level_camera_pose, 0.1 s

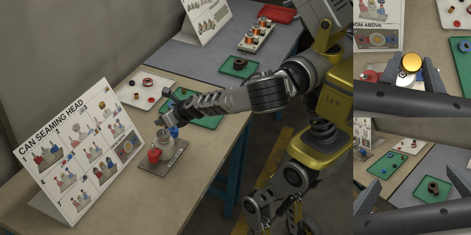R 478 681 1501, -93 34 -12, -17 -9 98, 110. L -57 839 984, -54 67 51, 68 -1 73, 35. Base. Camera 1004, -1 65 76, 100 1 0
R620670625407534488483491598110 L486710496446567551568499573035 B500500500

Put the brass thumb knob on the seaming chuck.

L487712492447567551569499573025
